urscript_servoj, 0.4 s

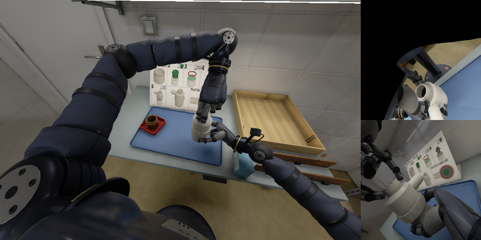R joints 45 33 -66 109 -93 22 -132, 434 103 121, -41 88 -24, 91 43 0, 61, tips 15 8 125, 24 84 125, 6 84 126, -10 42 56, -22 42 50. L joints 102 28 -90 85 138 -109 -103, 435 107 233, -2 0 -100, 98 18 -2, 43, tips 16 -18 125, 24 -75 125, 6 -76 126, -10 -43 56, -22 -42 51. Torso joints 623. Camera 121 36 534, 60 31 -74, 46 -89 0
servoj([0.7782, 0.5758, -1.1492, 1.9007, -1.6250, 0.3847, -2.3044]) # right
rq_move(94) # right
set_thumb([0.015, 0.008, 0.125]) # right
set_index([0.024, 0.084, 0.125]) # right
set_middle([0.006, 0.084, 0.126]) # right
set_ring([-0.010, 0.042, 0.056]) # right
set_little([-0.022, 0.042, 0.050]) # right
servoj([1.7836, 0.4849, -1.5709, 1.4883, 2.3999, -1.8994, -1.8000]) # left
rq_move(141) # left
set_thumb([0.016, -0.018, 0.125]) # left
set_index([0.024, -0.075, 0.125]) # left
set_middle([0.006, -0.076, 0.126]) # left
set_ring([-0.010, -0.043, 0.056]) # left
set_little([-0.022, -0.042, 0.051]) # left
set_torso([0.623])

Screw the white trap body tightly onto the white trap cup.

servoj([0.7776, 0.5761, -1.1485, 1.9017, -1.6235, 0.3836, -2.3072]) # right
rq_move(133) # right
set_thumb([0.017, 0.043, 0.118]) # right
set_index([0.022, 0.065, 0.123]) # right
set_middle([0.006, 0.067, 0.122]) # right
set_little([-0.021, 0.042, 0.050]) # right
servoj([1.8180, 0.6661, -1.6006, 1.6405, 2.4148, -1.5584, -1.3422]) # left
rq_move(130) # left
set_thumb([0.015, -0.016, 0.125]) # left
set_index([0.024, -0.077, 0.125]) # left
set_middle([0.006, -0.078, 0.126]) # left
set_ring([-0.010, -0.041, 0.063]) # left
set_little([-0.021, -0.040, 0.056]) # left
